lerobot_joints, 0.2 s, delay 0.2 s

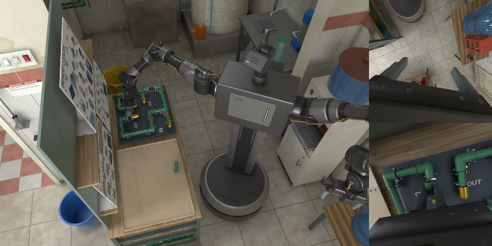R joints 93 120 -114 99 -59 -11 -58, 142 -740 100, 12 -17 -98, -82 -57 0, 19. L joints -20 133 23 115 -68 34 138, 418 446 399, 0 0 -100, 0 100 0, 110. Torso joints 820. Camera 1038 70 1549, -53 -25 -81, -38 92 -3
{"right_j1.pos": 92.9, "right_j2.pos": 119.5, "right_j3.pos": -113.8, "right_j4.pos": 98.5, "right_j5.pos": -59.0, "right_j6.pos": -10.7, "right_j7.pos": -57.8, "right_grip.pos": 17, "left_j1.pos": -20.1, "left_j2.pos": 132.8, "left_j3.pos": 23.4, "left_j4.pos": 115.1, "left_j5.pos": -68.1, "left_j6.pos": 34.1, "left_j7.pos": 138.4, "left_grip.pos": 100, "t1.pos": 819.8}

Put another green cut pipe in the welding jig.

{"right_j1.pos": 93.9, "right_j2.pos": 119.1, "right_j3.pos": -117.7, "right_j4.pos": 96.9, "right_j5.pos": -55.6, "right_j6.pos": -10.9, "right_j7.pos": -59.1, "right_grip.pos": 8, "left_j1.pos": -20.0, "left_j2.pos": 132.8, "left_j3.pos": 23.4, "left_j4.pos": 115.2, "left_j5.pos": -68.2, "left_j6.pos": 34.1, "left_j7.pos": 138.4, "left_grip.pos": 100, "t1.pos": 819.8}
